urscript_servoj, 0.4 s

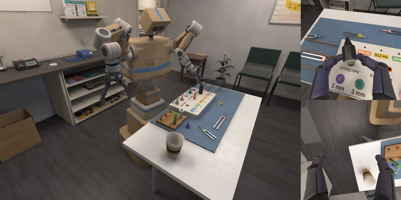R joints 138 14 124 67 65 57 99, 417 -527 251, 0 0 -100, 0 100 0, 126, tips 0 -74 146, 0 74 147. L joints 133 -7 -132 135 -73 -15 -18, 408 238 143, 61 35 -71, 49 -87 -1, 33, tips 0 23 145, 0 -26 146. Torso joints 384. Base. Camera 1064 -828 634, -68 55 -49, 62 78 2
servoj([2.4142, 0.2423, 2.1645, 1.1751, 1.1324, 0.9922, 1.7357]) # right
rq_move(0) # right
set_thumb([0.000, -0.074, 0.146]) # right
set_index([0.000, 0.074, 0.147]) # right
servoj([2.3160, -0.1281, -2.3118, 2.3573, -1.2794, -0.2568, -0.3212]) # left
rq_move(189) # left
set_thumb([0.000, 0.023, 0.145]) # left
set_index([0.000, -0.026, 0.146]) # left
set_torso([0.384])
set_base([0.000, 0.000, 0.0000])

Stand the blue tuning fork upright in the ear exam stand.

servoj([2.4141, 0.2421, 2.1637, 1.1757, 1.1325, 0.9913, 1.7349]) # right
servoj([2.3218, -0.1314, -2.3050, 2.3666, -1.2819, -0.2511, -0.3100]) # left
rq_move(174) # left
set_thumb([0.000, 0.028, 0.146]) # left
set_index([0.000, -0.028, 0.146]) # left
